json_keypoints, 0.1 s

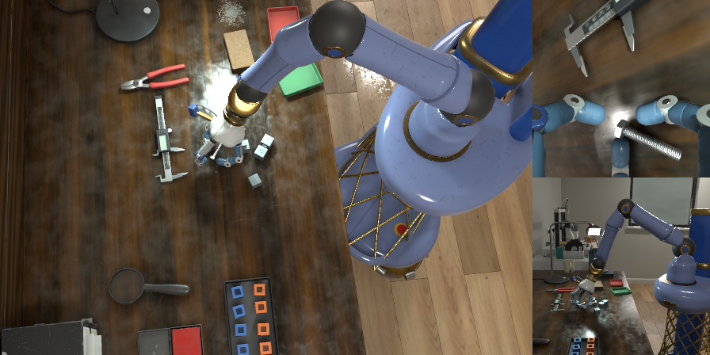R 408 -395 9, 56 -8 -83, -82 12 -56, 34, tips 0 -25 133, 21 12 132, -21 12 132. Camera 739 -35 1363, -27 -15 -95, -62 78 5
{"arm": {"points": [341.3, -386.4, 108.2, 430.1, -398.5, 24.0, 386.2, -392.3, -6.1], "thumb": [0.0, -25.2, 132.5], "index": [21.2, 12.4, 132.2], "middle": [-21.4, 12.3, 132.4]}}

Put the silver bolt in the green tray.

{"arm": {"points": [340.2, -385.5, 106.5, 426.4, -397.3, 20.5, 387.6, -391.8, -6.1], "thumb": [0.0, -20.7, 132.5], "index": [17.2, 9.9, 132.2], "middle": [-16.9, 9.8, 132.4]}}
